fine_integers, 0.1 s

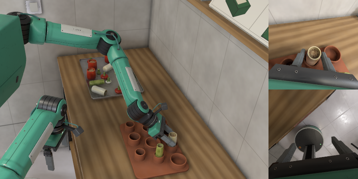R 396 -151 1040, 0 0 -100, 0 -100 0, 110. L 786 150 922, 78 2 -63, 3 -100 0, 50. Base. Camera 767 -844 1854, -13 81 -57, 98 19 5
39629,-15105,103967,-31414,2,29,11000,78641,14986,92160,-28275,-398,-13449,4973,0,0,0

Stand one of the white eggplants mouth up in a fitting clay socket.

39632,-15096,103967,-31410,1,37,11000,78649,14977,92125,-28275,-402,-13445,5414,13,-18,-4
